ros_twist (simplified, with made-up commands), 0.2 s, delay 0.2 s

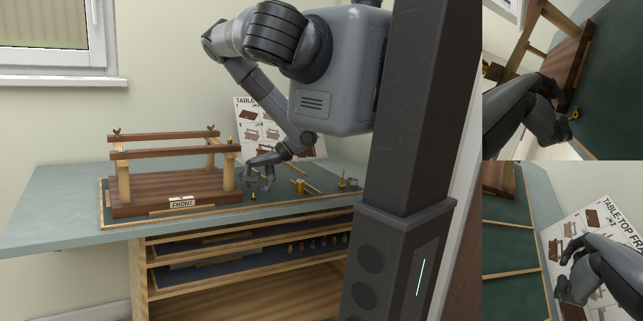R 519 -342 160, 0 0 -100, 83 56 0, 7, tips 17 30 108, 25 63 109, 6 44 75, -13 40 66. L 322 53 45, -9 35 -93, -77 -62 -15, 11, tips 17 -27 108, 26 -65 109, 6 -44 74, -13 -40 66. Base. Camera -419 670 432, 76 -58 -29, -60 -80 4

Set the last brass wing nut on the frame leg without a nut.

right_twist: {linear: {x: 0.000, y: 0.000, z: 0.000}, angular: {x: 0.00, y: 0.00, z: 0.00}}
right_gripper: {position: 0.007}
right_thumb: {thumb_x: 0.000, thumb_y: 0.000, thumb_z: 0.000}
right_index: {index_x: 0.000, index_y: 0.000, index_z: 0.000}
right_middle: {middle_x: 0.000, middle_y: 0.000, middle_z: 0.000}
right_ring: {ring_x: 0.000, ring_y: 0.000, ring_z: 0.000}
left_twist: {linear: {x: -0.003, y: 0.005, z: -0.087}, angular: {x: 0.00, y: 0.00, z: -0.09}}
left_gripper: {position: 0.011}
left_thumb: {thumb_x: 0.000, thumb_y: 0.000, thumb_z: 0.000}
left_index: {index_x: 0.000, index_y: 0.000, index_z: 0.000}
left_middle: {middle_x: 0.000, middle_y: 0.000, middle_z: 0.000}
left_ring: {ring_x: 0.000, ring_y: 0.000, ring_z: 0.000}
cmd_vel: {linear: {x: 0.000, y: 0.000}, angular: {z: 0.00}}
